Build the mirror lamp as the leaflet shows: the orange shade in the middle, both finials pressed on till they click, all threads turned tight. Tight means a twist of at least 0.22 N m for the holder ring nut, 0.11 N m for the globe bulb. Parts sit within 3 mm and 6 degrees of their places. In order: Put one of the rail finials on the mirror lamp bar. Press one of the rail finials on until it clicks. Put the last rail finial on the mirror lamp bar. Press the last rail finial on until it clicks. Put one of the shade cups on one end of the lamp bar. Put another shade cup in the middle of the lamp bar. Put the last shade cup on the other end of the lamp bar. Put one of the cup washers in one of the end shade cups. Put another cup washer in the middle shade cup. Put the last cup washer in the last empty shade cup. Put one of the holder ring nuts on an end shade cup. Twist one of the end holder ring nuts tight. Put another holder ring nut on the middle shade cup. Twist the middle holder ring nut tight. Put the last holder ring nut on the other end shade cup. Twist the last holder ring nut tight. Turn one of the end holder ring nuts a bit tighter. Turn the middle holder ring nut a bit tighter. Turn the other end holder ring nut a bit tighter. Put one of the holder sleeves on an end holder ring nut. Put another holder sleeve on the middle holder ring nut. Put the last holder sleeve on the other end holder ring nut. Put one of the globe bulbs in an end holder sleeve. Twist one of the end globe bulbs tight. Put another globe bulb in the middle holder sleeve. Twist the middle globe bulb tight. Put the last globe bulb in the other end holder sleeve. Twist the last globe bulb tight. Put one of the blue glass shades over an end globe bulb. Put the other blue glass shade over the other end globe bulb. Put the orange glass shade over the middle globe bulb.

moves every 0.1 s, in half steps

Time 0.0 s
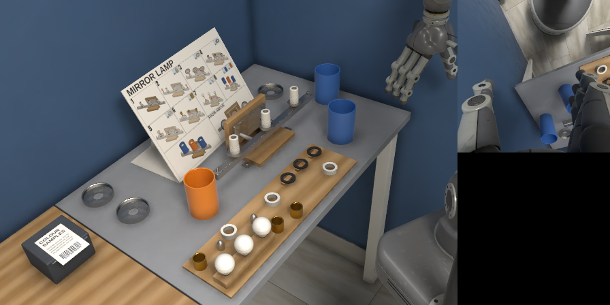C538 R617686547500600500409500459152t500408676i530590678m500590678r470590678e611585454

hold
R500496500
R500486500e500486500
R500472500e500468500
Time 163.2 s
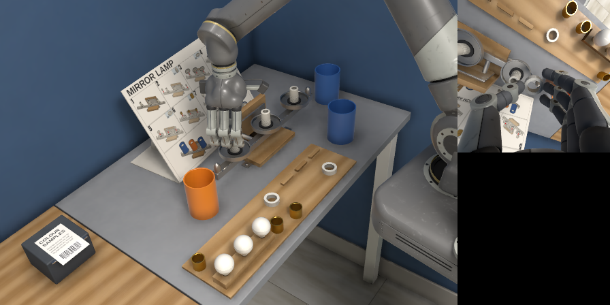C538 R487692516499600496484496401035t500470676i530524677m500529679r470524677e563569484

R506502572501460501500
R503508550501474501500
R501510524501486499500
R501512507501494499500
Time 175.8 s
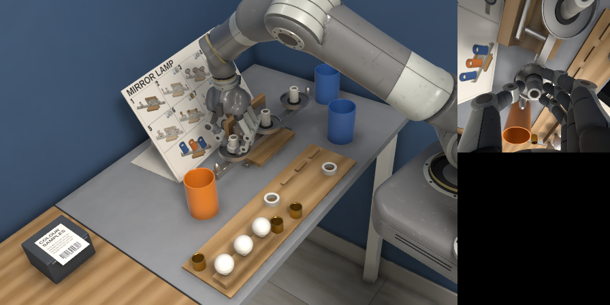C538 R487707526503600499594497467035t500470676i530523677m500529678r470523677e526587452

R501500499500430500500t500497500i500505500m500504500r500505500
R501500499500406500500t500497500i500505500m500504500r500505500
R501500499500396500500t500497500m500502500
R501500499500394500500i500502500r500503500
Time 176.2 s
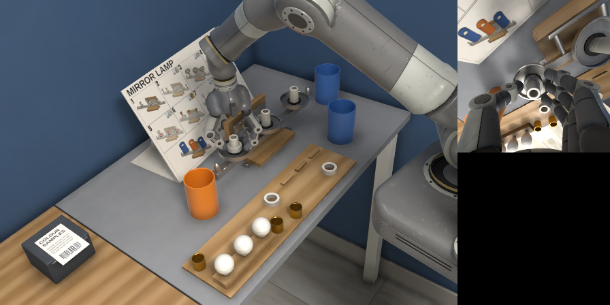C538 R488707525503600501593497535043t500467676i530528677m500533678r470528677e531582457

R500498500500394500500i500502501
R500498500500394500500i500503501r500502501
R500500500499396499500r500502501
R500500500499396499500m500499500r500502501
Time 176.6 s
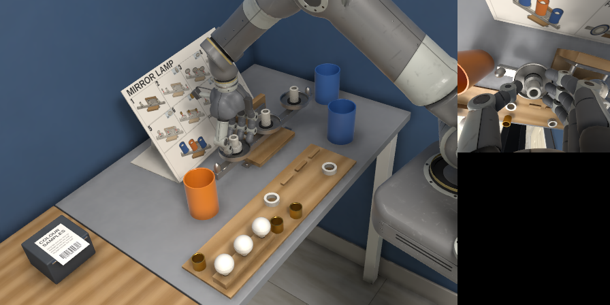C538 R487707525502600503537496593044t500466676i530530677m500533678r470531678e537578463

R500500500500396500500i500502501
R503498500499396501500
R503498500499396501500i500501500r500501500
R501500501500394500500
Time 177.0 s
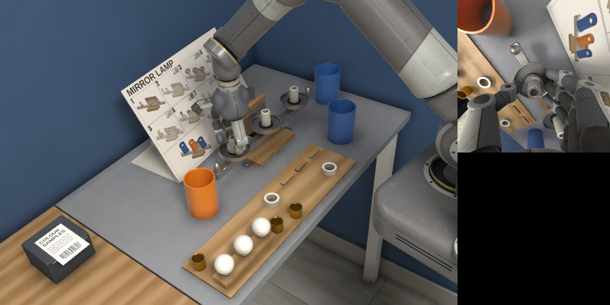C538 R488707525499600503468497595043t500466676i530532678m500532678r470531678e544575471

R500500500500394500500
R500500500500396500500
R501500501500396500500
R501500501499394499500e521502530
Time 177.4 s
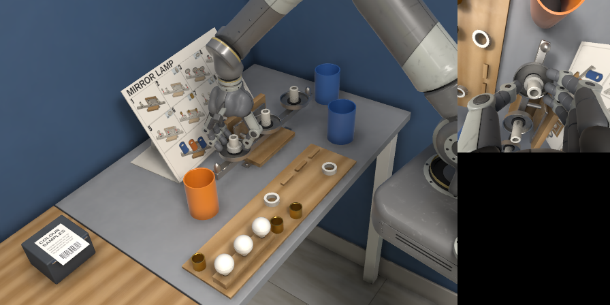C538 R488707525497600502405496531043t500466676i530532678m500532678r470532678e550574478

R500500500499394499500
R500500500500396500500
R501500501500396500500
R501500501500396500500
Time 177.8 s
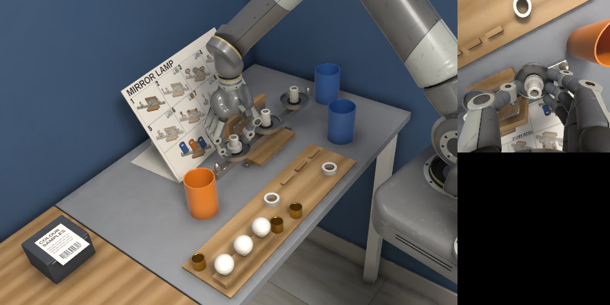C538 R488707525497600499412497452043t500466676i530532678m500532678r470532678e554575485

R499500501500394500500
R497500500500394500500
R500500500499396499500
R501502499499404499500
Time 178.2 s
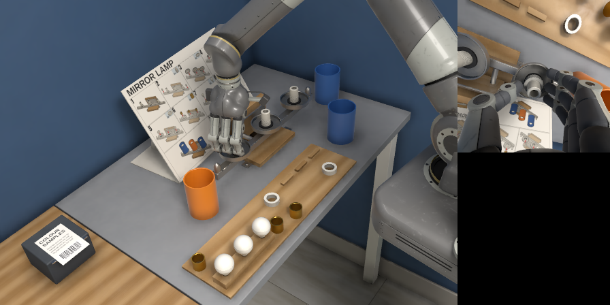C538 R488707525499600497475497403043t500466676i530532678m500532678r470532678e558577492

R500500500499440501500
hold
R500500500500498500500
hold
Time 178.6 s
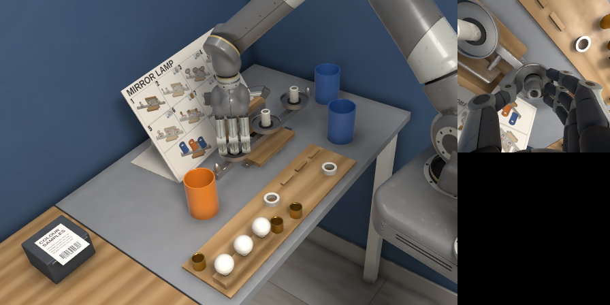C538 R488707525500600497502497400043t500466676i530532678m500532678r470532678e560578495

Rt500504500i500496500m500496500r500496500
R500500500500502500500t500505500m500495500r500495500
R500500500500504500500t500505500i500496500m500495500r500495500
R500500500500506500500t500505500i500496500m500495500r500495500
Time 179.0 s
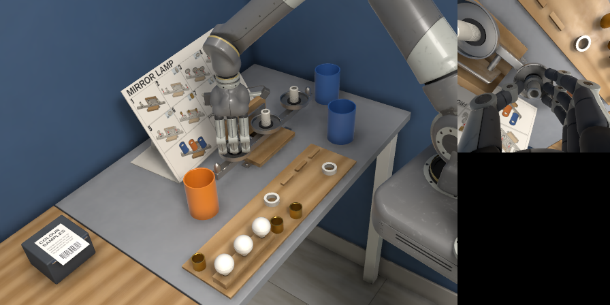C538 R488707526500600497501497400036t500469676i530529678m500529678r470528678e560578495

R500500500500508500500t500502499i500500501m500499499r500499500
R500500500500518500500t500505499i500499500m500497499r500499500
R500500500500534500500t500508497i500498499m500495498r500498499
R500500497500566500500t500509497i500497498m500494498r500497499
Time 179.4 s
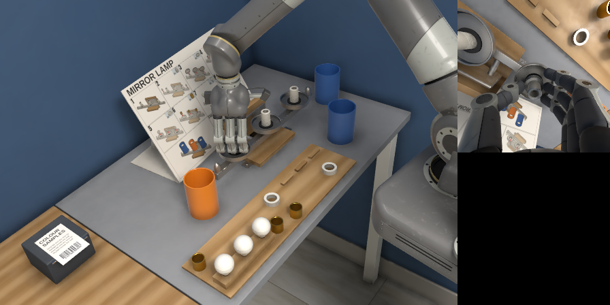C538 R488707526499600497490496401035t500470676i530527678m500529678r470526678e559578494

R500500497500594500500t500510497i500496499m500492498r500496499
R499502499500604500500t500509498
R499502499500606500500
R499502499500606500500
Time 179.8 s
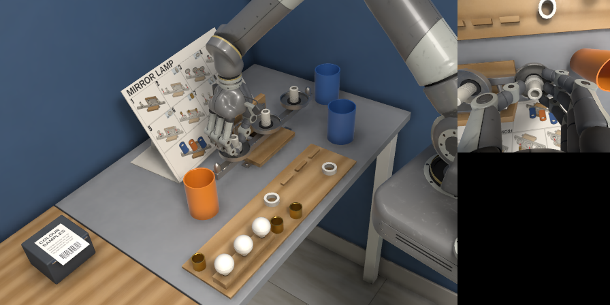C538 R488707526497600498420497440034t500472675i530523677m500529678r470522677e556576488

R499502499500606500500
R499502499500606500500e473494460
R497502500500606500500
R499502501501606499500
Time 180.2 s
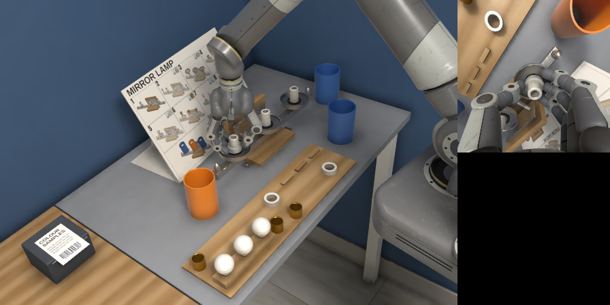C538 R488707525497600500402497517034t500472676i530523677m500529678r470522677e550574479

R499502501501606499500
R499502501500606500500
R500502503500606500500
R500502503501606499500
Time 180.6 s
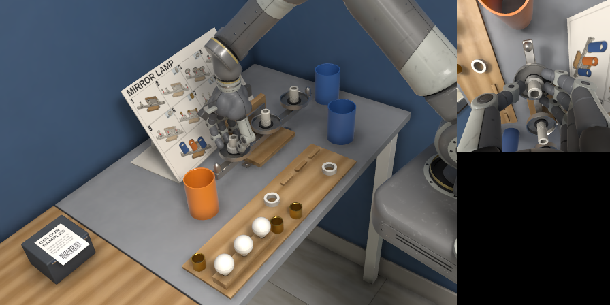C538 R487707525498600502437497578034t500472676i530523677m500529678r470522677e544575472

R500502503501606499500
R500500503500606500500
R503500503500606500500
R503502503501606499500i500499500m500491498r500499500
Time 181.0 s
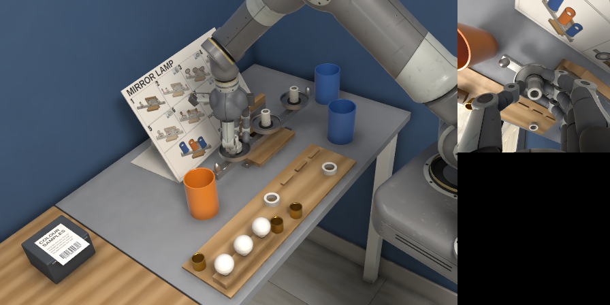C538 R487707525501600502525497597034t500472676i530523677m500529678r470522677e538577465

R503502503501608499500
R503502503500606500500
R504502502500606500500
R504502502501606499500
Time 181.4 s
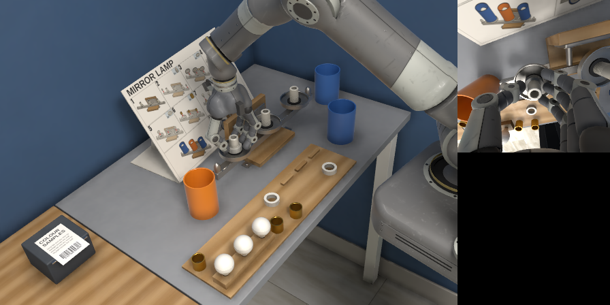C538 R487707525502600501583497556033t500472676i530522677m500529678r470521677e532581458

R504500502500606497500
R504502502499606499500
R503502500500600500500t500507498i500501500m500493498r500501500
R504502499500560500500t500504499i500502501m500494499r500502501
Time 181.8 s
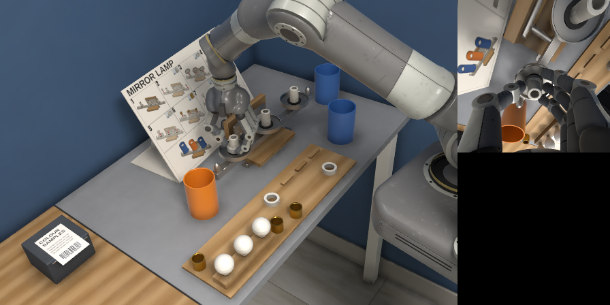C538 R487707526503600499598497478033t500472676i530522677m500528678r470521677e526587452

R504502499500520500500
hold
hold
R501500499499494499500t500504499m500496499
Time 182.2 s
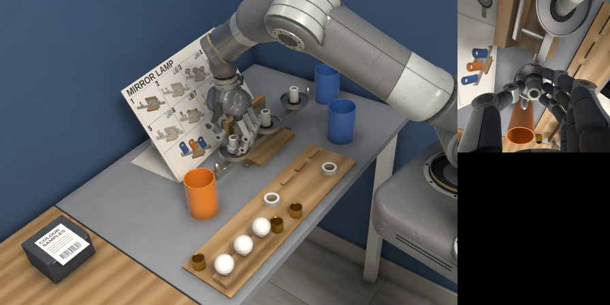C538 R487707526502600499592497461033t500471676i530524678m500528678r470523678e525588451

R501498499499488499500t500502500m500499500
R501498499500474500500t500499500m500501500
R501500499500456500500t500498500i500502500m500503500r500502500
R501500499500430500500t500496500i500504500m500504500r500504500
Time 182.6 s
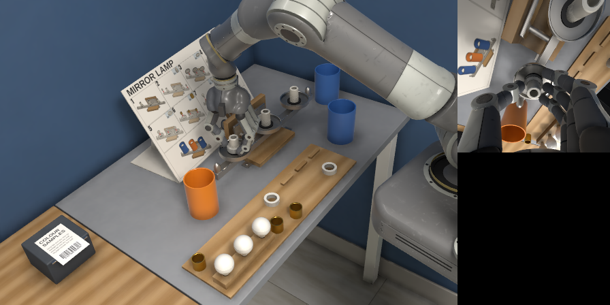C538 R487707525503600499598497480036t500469676i530524678m500528678r470523678e527586453

R501500501500406500500t500496500i500505500m500505500r500505500
R500500500500396500500t500496500i500506500m500502500r500507500
R500500500500396500500t500498500m500501500r500506500
R500498500500396500500i500503500
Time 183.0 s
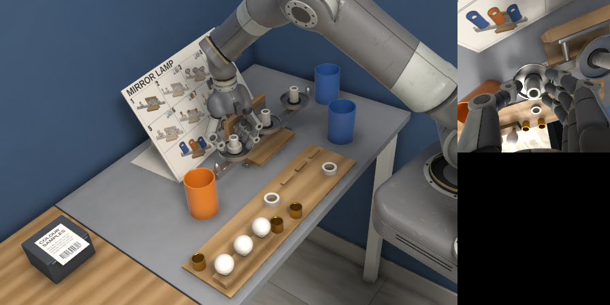C538 R487707525503600501589497545043t500466676i530530678m500532678r470529678e532581458

R500498500500394500500
R500500500500394500500
R500500500500396500500
R503500500500396500500
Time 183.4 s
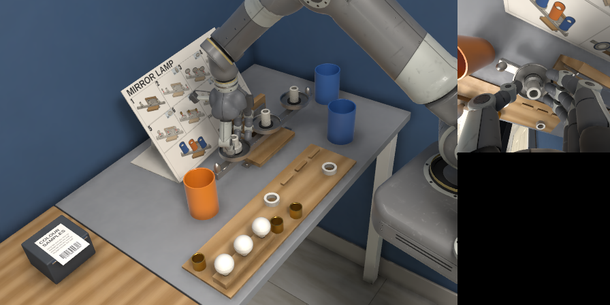C538 R487707525501600504518496598044t500465676i530532678m500532678r470532678e539577465

R503498500499396501500
R500498500499396501500
R500500500500396500500
R501500499500394500500
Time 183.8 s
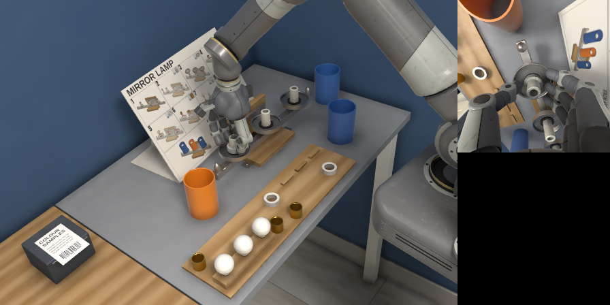C538 R487707525498600503440496580044t500465676i530532678m500532678r470532678e545574473

R501500501500394500500
R501500501500396500500e521500530
R500500500500396500500
R500500500500394500500
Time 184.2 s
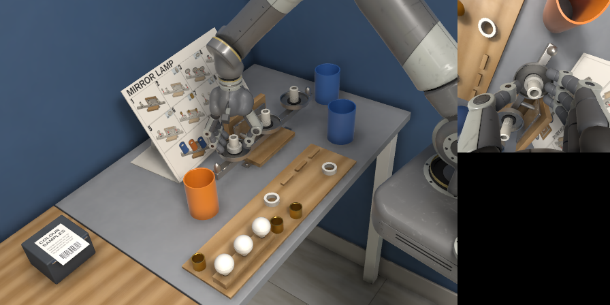C538 R487707525496600501401496511044t500465676i530532678m500532678r470532678e551574480

R501500501500396500500
R501500501499396499500
R500500500499396499500
R499500501500394500500
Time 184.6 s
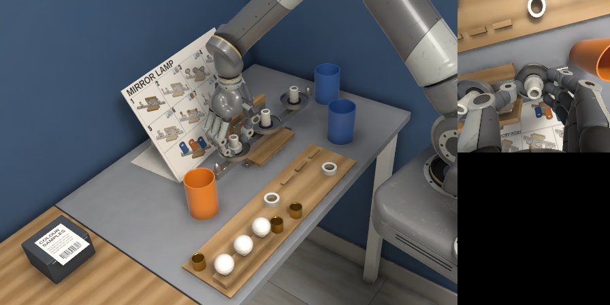C538 R488707525497600498418497443044t500465676i530532678m500532678r470532678e556576487

R499500501500394500500
R500500500500396500500
R500502500500402500500
R500500500500440500500
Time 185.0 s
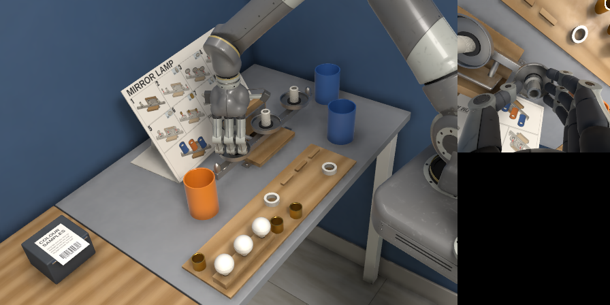C538 R487707525499600497485497401044t500465676i530532678m500532678r470532678e559578494

hold
hold
R500500500
Rt500505499i500496500m500495499r500496500
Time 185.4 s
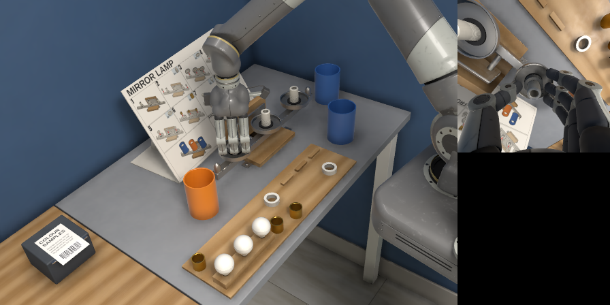C538 R487707525500600497502497400044t500465676i530532678m500532678r470532678e560578495

Rt500506499m500494499
R500500500500504500500t500506500i500496500m500495500r500496500
Rt500505500i500496500m500496500r500496500
R500500500500506500500t500501500i500500501m500501500r500499500
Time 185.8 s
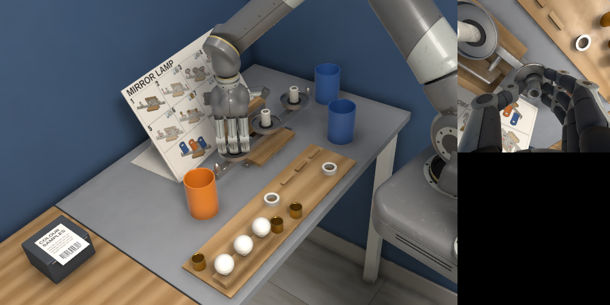C538 R487707526500600497499497400034t500471676i530527678m500528678r470527678e559578494

R500500500500520500500t500503499i500499500m500498500r500499500
R501500499500536500500m500498499
R501502499500564500500t500505498i500497499m500495499r500498499
R500502500500592500500r500498500
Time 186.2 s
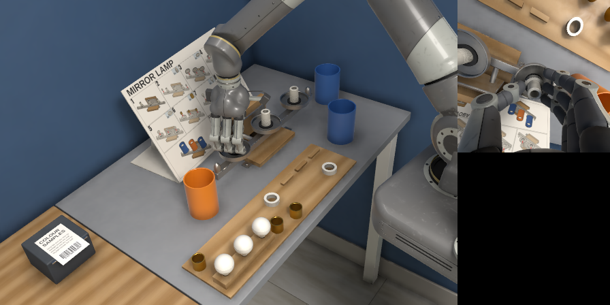C538 R488707526499600497470497405033t500472675i530526678m500527678r470526678e558577492

R499502499500604500500
R500504500500606500500t500503500
R501504499500606500500e477490464
R500502500500606500500
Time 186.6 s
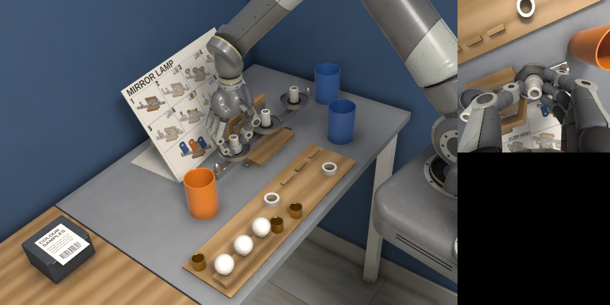C538 R488707525497600499410497457032t500472675i530525677m500527678r470525678e554575485

R500502500500608500500
R500504500500608500500
R500504500500606500500
R500502500500606500500
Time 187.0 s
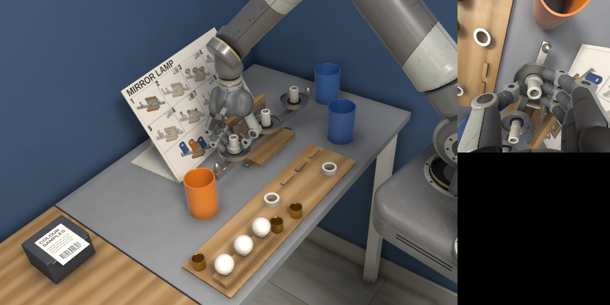C538 R488707525497600501412497547032t500472676i530524677m500527678r470525678e549574478

R500502500501606499500
R500504500501606499500
R500504500500606500500t500504499r500499500
R500502500500606500500
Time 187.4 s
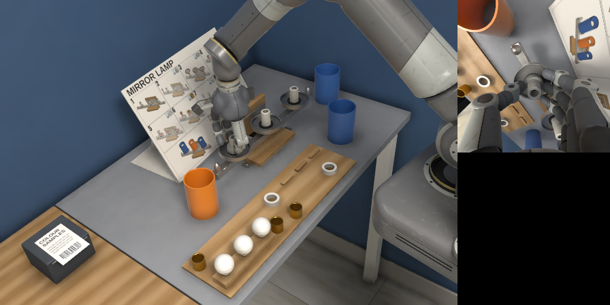C538 R488707525499600503474497597031t500472676i530524677m500527678r470525678e543575470

R500504500500606500500
R500504503500606500500i500499500
R500502503500606500500
R501502501501606499500
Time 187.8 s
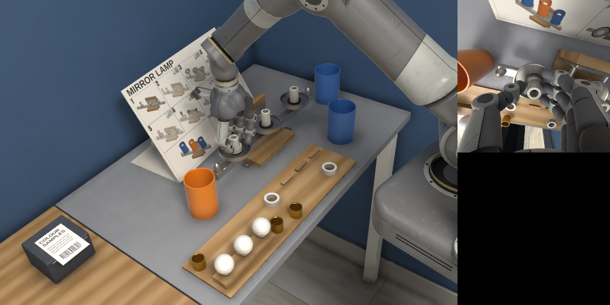C538 R487707525501600503554497584031t500472676i530524677m500526678r470524678e537578463

R501504501500606497500
R501504501499606499500t500505499e465528467
R501504501500606500500
R501502501500606500500
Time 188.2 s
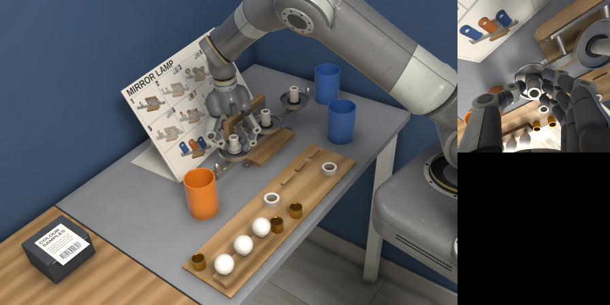C538 R487707525503600500598497518030t500473676i530524677m500526678r470524678e530583456

R503502503500606500500t500504499m500496500
R504506502499598499500r500499500
R503506500500560497500t500503499i500499500
R501506499501520499500
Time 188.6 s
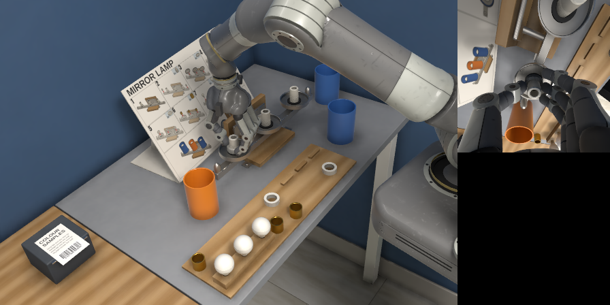C538 R487706525503600499592497462027t500475675i530523677m500525678r470523678e525588451

hold
R503506500t500502500
Rt500501500m500498500
R503504500m500499500
R503502500t500499500i500501500m500501500r500501500
R503498500t500498500i500503500m500502500r500503500
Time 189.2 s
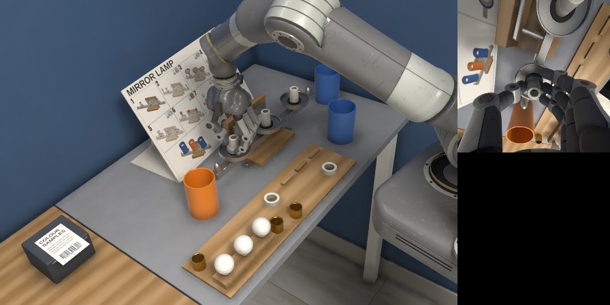C538 R487706525503600499592497461027t500475675i530523677m500525678r470523678e525588450

R503488500t500496500i500504500m500504500r500504500
R503462500t500495500i500505500m500505500r500505500
R501438499500498500500t500491500i500509500m500508500r500509500
R506438494499486499500
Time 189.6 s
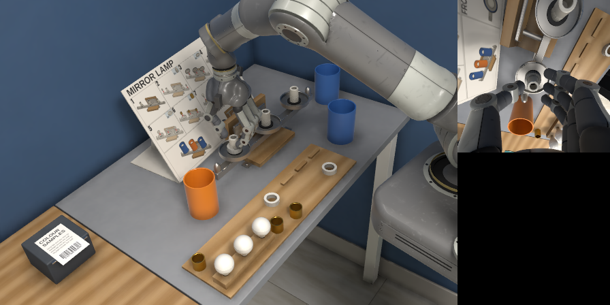C538 R488698525503600499592497462038t500469675i530529677m500531678r470529678e528584449

R510452490499468499500t500494500
R519474485500444500500i500503501
R529492475500420500500t500498501
R533506465500408500500r500501500
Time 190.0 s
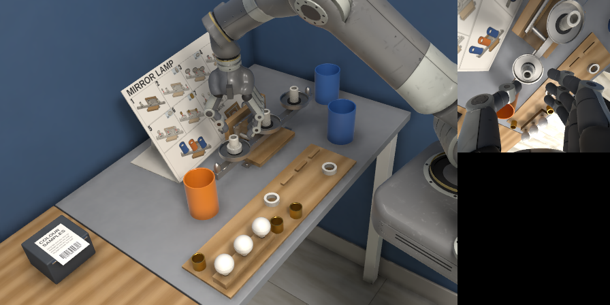C538 R492692522503600500600497503048t500463675i530535678m500535678r470534678e536575448

R533518460499404499500
R534532451499404499500
R534542446500404500500
R535546441500404500500
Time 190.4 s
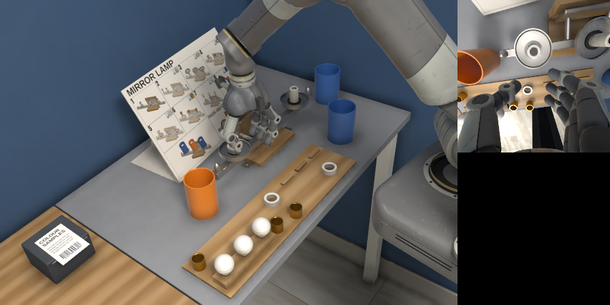C538 R499698511502600502571497570049t500463676i530535678m500535678r470535678e546567449

R535546441500404500500
R535546441500404500500
R534544443499408499500
R529540453499422499500
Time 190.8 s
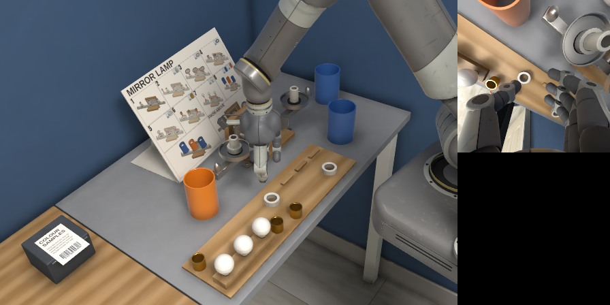C538 R507709498501600503505497600049t500463676i530535678m500535678r470535678e552564452

R522536465500438500500
R513538479499464501500
R506540492497486500500
R501530499
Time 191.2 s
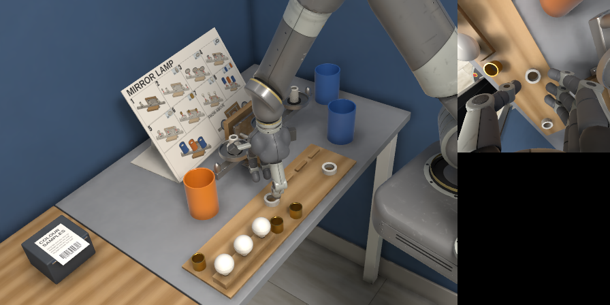C538 R510717493500600503473497596049t500463676i530535678m500535678r470535678e550565456

R500518500
hold
R500502500
hold
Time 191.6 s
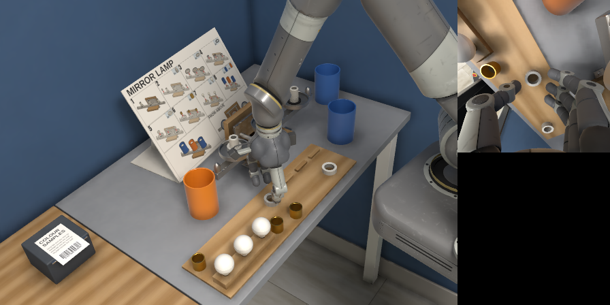C538 R510720493500600502473498596049t500463676i530535678m500535678r470535678e549566457

hold
hold
R500512500
R499526499
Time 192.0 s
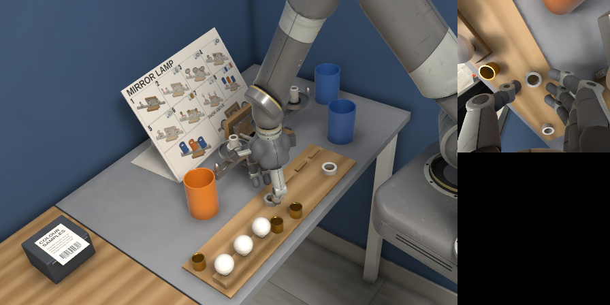C538 R510722493500600502474498596049t500463676i530535678m500535678r470535678e548567457

R497530500
R499528501501500501500
R500522500
R500512500
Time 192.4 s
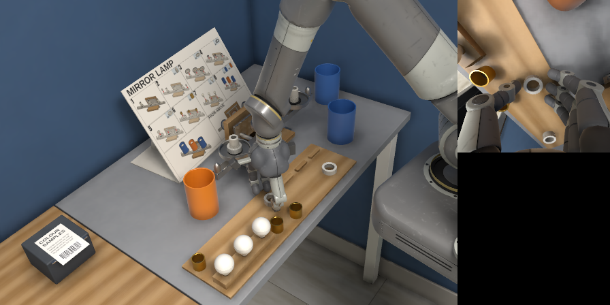C538 R510727493499600503474497596049t500463676i530535678m500535678r470535678e544571459

R500506500
hold
hold
Rt500506500i500495500m500495500r500492500
Rr500490500
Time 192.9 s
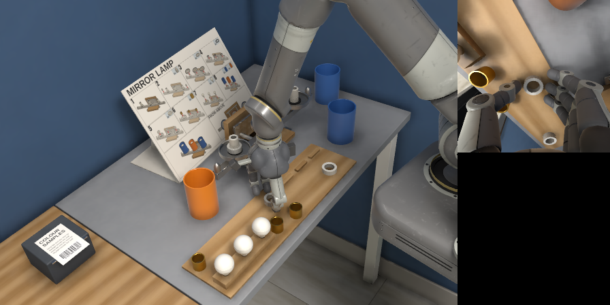C538 R510728492499600503474497596045t500464676i530533678m500532678r470531678e544571460

Ri500495500m500495500r500496500
R501500501t500506500i500495500m500495500r500496500
Rt500506500i500495500m500495500
Rt500502499i500499500m500499500r500499500
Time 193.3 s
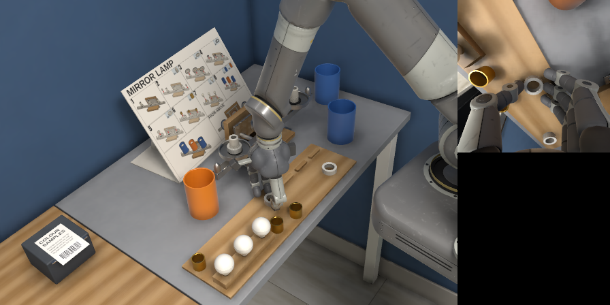C538 R510728493499600503474497596036t500469677i530527678m500529678r470526678e544571460

R500500500t500505498i500499499m500498499r500499500
Rt500505498m500497499r500499500
Rt500506498i500498499m500495498r500497499
Rt500505499m500494499
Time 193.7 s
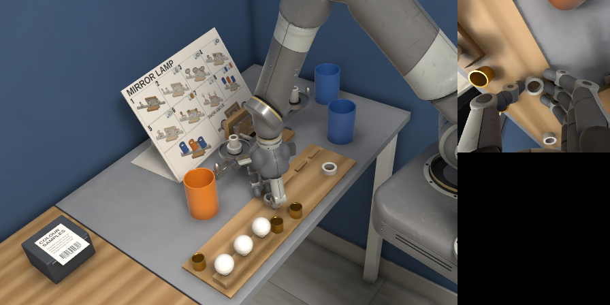C538 R510728493499600503474497596035t500471675i530526677m500530678r470524677e544571460

R500494500r500498500
R500486500
R500470500i500499500
R500454500m500493498
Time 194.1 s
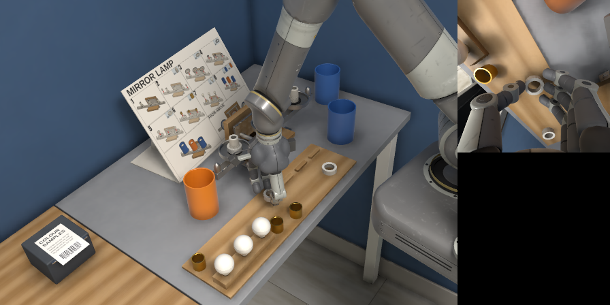C538 R510723493499600503474497596035t500471675i530525677m500530679r470523678e546569458

R501450510500490500500
R505456528500474500500
R507462554500452500500
R511462575499432499500
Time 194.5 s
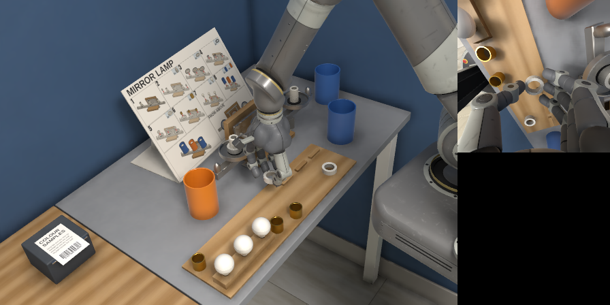C538 R511714499498600503454497589035t500471675i530525677m500530678r470523678e554564460

R511460587500422500500
R512460588500420500500
R512460585500420500500
R512460585500422500500
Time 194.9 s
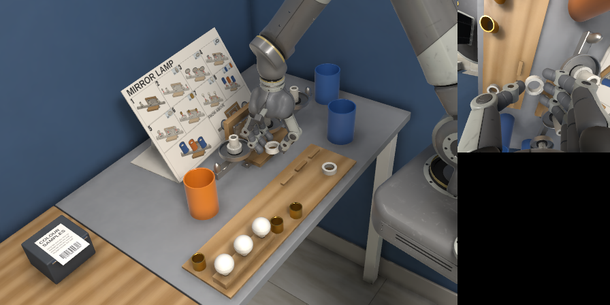C538 R513705518497600501411497546035t500471675i530525677m500530678r470523678e563563471

R512462585500422500500
R511462587500420500500
R511464584501422499500
R508466578501424499500e515512536
